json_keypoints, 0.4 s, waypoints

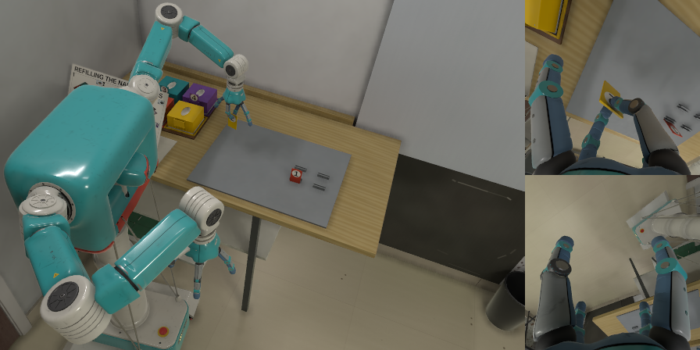R 416 -259 1136, 0 0 -100, -15 99 0, 126, tips 0 -73 124, 73 0 123, 0 73 123, -72 0 123. L 294 506 1005, -1 0 -100, 40 92 0, 0, tips 0 6 123, 83 0 118, 0 -7 123, -83 0 118. Base. Camera 597 -808 2023, -9 71 -70, 97 21 9
{"right": {"points": [416.3, -258.6, 1256.5, 427.0, -330.9, 1136.5, 405.2, -186.5, 1136.4], "thumb": [0.0, -72.6, 123.6], "index": [72.6, 0.0, 123.1], "middle": [0.0, 73.0, 123.4], "ring": [-72.3, 0.0, 123.2]}, "left": {"points": [295.1, 505.6, 1125.0, 298.1, 515.1, 1005.0, 290.2, 496.7, 1005.0], "thumb": [0.0, 6.1, 123.4], "index": [83.1, 0.0, 117.7], "middle": [0.0, -7.1, 123.5], "ring": [-82.7, 0.0, 118.2]}, "base": [0.0, 0.0, 0.000]}

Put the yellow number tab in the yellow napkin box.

{"right": {"points": [416.7, -257.4, 1256.3, 427.4, -329.6, 1136.4, 405.6, -185.6, 1136.3], "thumb": [0.0, -72.5, 123.6], "index": [72.1, 0.0, 123.2], "middle": [0.0, 72.5, 123.6], "ring": [-72.0, 0.0, 123.4]}, "left": {"points": [295.4, 505.6, 1124.9, 298.4, 515.1, 1004.9, 290.5, 496.7, 1004.9], "thumb": [0.0, 0.7, 120.1], "index": [82.7, 0.0, 117.9], "middle": [0.0, 1.0, 119.3], "ring": [-82.4, 0.0, 118.3]}, "base": [-56.7, -10.9, 0.190]}
